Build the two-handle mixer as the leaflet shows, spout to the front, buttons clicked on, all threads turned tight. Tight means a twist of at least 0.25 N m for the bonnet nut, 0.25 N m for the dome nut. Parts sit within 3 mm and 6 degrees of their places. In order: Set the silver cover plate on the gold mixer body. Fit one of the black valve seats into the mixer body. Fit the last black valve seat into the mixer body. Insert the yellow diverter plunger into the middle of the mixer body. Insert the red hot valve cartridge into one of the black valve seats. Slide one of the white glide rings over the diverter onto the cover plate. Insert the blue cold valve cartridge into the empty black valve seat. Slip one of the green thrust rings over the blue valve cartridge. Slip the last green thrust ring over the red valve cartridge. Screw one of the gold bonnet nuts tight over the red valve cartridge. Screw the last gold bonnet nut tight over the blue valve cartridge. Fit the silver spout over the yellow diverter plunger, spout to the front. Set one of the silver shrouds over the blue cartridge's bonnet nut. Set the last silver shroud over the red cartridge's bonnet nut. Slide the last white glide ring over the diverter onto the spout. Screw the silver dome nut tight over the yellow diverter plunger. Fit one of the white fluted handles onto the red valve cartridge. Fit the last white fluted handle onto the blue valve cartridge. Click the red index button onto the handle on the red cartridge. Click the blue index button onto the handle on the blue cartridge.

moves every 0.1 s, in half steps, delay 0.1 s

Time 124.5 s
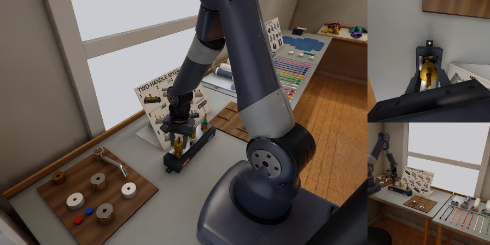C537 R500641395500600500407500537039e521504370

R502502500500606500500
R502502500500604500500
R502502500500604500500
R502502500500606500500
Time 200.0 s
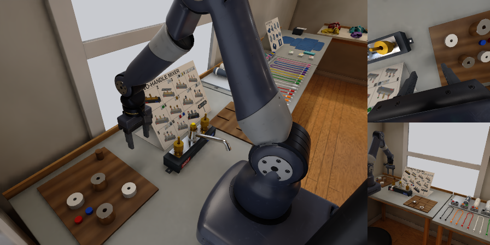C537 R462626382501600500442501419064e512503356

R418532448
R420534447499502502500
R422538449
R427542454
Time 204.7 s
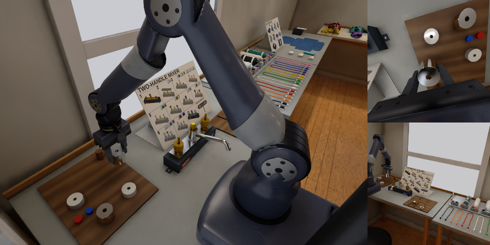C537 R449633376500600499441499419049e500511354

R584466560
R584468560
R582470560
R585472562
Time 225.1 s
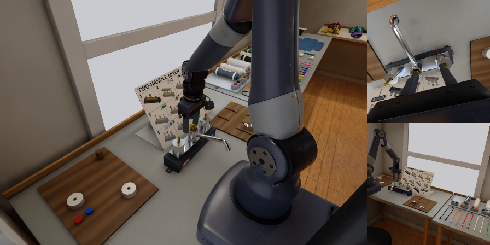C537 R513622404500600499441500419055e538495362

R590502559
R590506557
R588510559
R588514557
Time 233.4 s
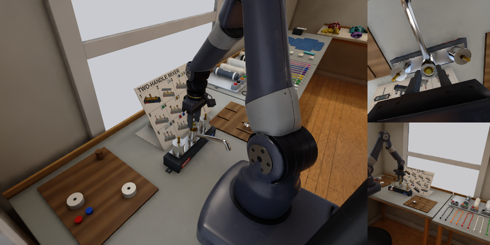C537 R515628415500600500441500419040e536500372

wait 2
R500502500
R500504500
R502506500
R502504500
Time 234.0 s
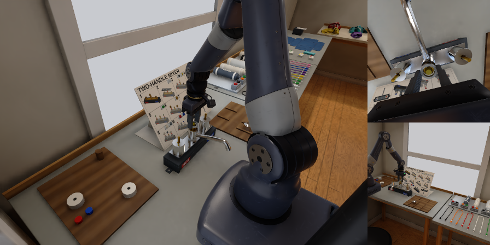C537 R515629415500600500441500419040e535501373

R500504500
R500504500
R502506500
R502506500
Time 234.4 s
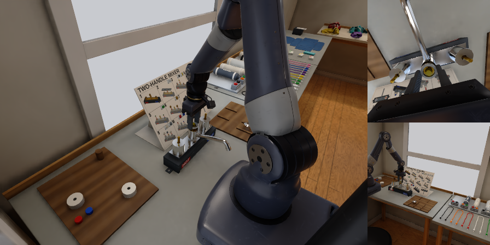C537 R515630415500600500441500419040e535501373

R500508500
R500510498
R501510498
R502508500
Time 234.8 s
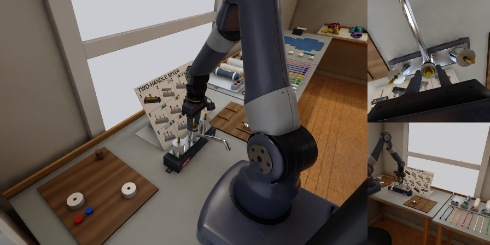C537 R515632415500600500441500419040e534502375

R500506500
hold
hold
hold
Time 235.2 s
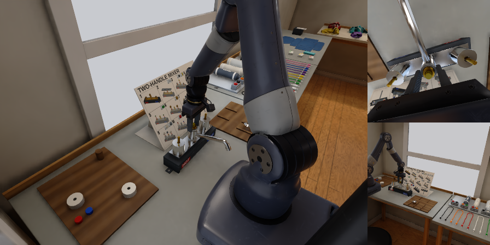C537 R515633415500600500441500419040e534503376

R502500500500500500513
hold
hold
hold
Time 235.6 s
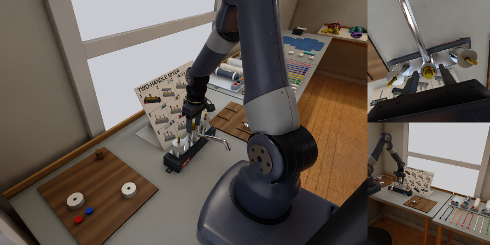C537 R515633415500600500441500419053e534503376

R500494500
R500478500
R504462501500502500500
R514448505500506500500
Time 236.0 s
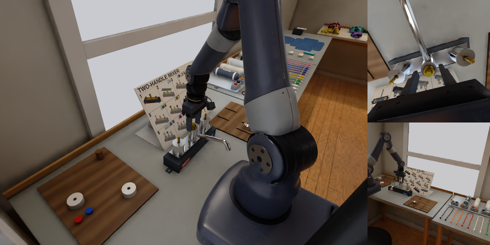C537 R515630415500600500441500419053e535502374

R530446513500514500503
R551462525500526500500
R568482533500534500500
R572498536500536500500
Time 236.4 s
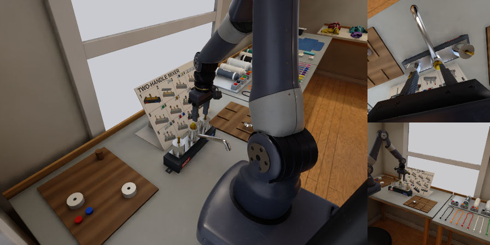C537 R523621419500600500430500429056e541497369

R572506536500538500500
R572512536500538498500
R572514536500536498500
R572518536500538500500
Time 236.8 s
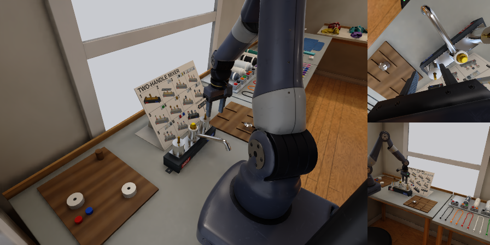C537 R539623427500600500413500452056e548499374

R570520537500538500500
R572524536500536500500
R572526536502536500500
R572528536501538498500
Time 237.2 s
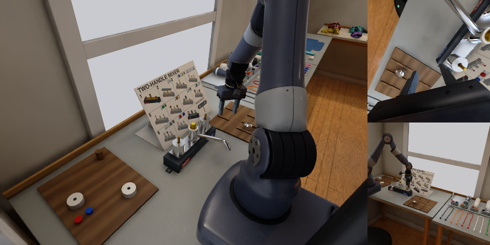C537 R555628435499600499402499478056e555503381

R570530537500536498500
R570532537500536500500
R572536534502538500500
R570540535502536500500
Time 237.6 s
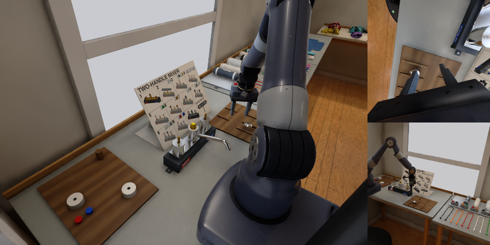C537 R571635444500600499400500507056e563510390

R568544535500534500500
R558546529500530498500
R544544520501524498500
R526536512502514500500
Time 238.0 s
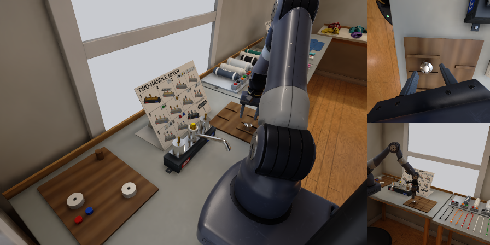C537 R585645451500600499405500531056e572520398

R512524505500506500500
R504510501
hold
hold
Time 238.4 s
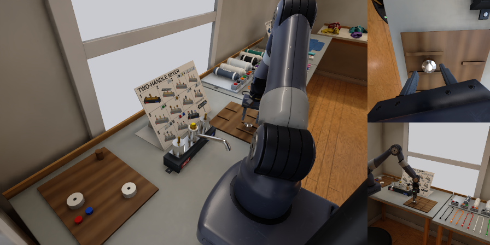C537 R588649452500600499407500536056e574525402

hold
hold
R498498499
hold
R498498499
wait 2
R500512498
R500526498
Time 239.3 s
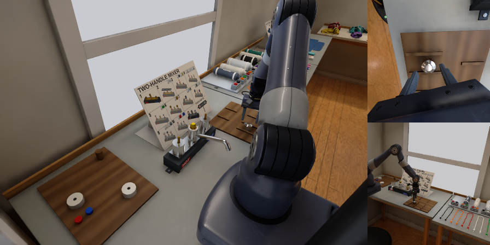C537 R587649452500600499407500535056e574524402

R500532498
R500530498
R500526498
R500520498
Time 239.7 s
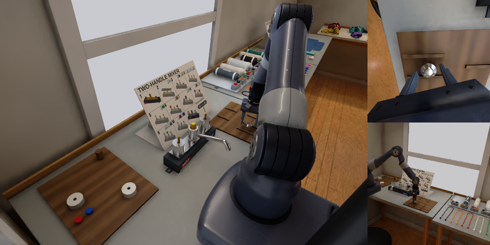C537 R587656452500600499407500535056e575529404

R500514498
R500508500
R500504500
hold
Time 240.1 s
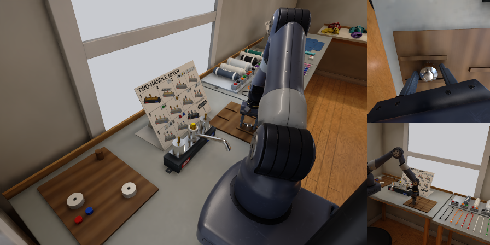C537 R587659452500600499407500535056e575531406

hold
R500498498500500500474
hold
hold
hold
